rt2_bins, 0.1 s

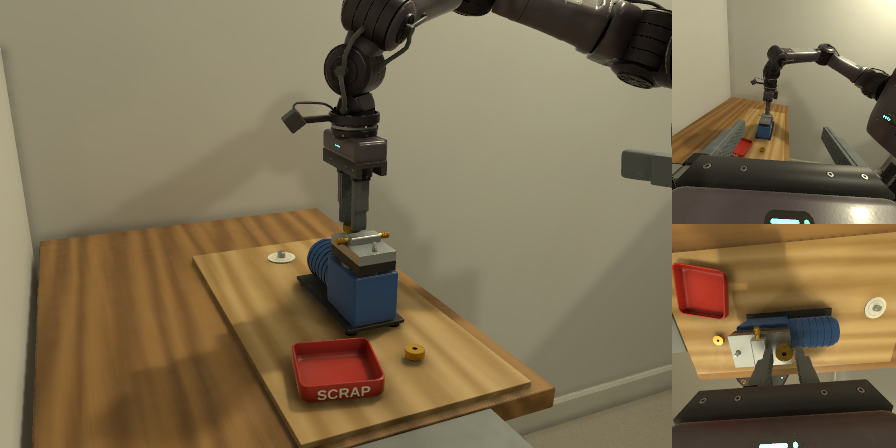R 569 -280 151, 0 0 -100, -3 -100 0, 31. L 512 173 334, -3 -99 -10, -100 2 7, 110. Base. Camera 963 470 434, -42 -85 -33, -90 44 1

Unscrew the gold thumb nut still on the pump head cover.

0 128 128 128 128 128 85 184 128 128 128 128 128 128 0 128 128 128
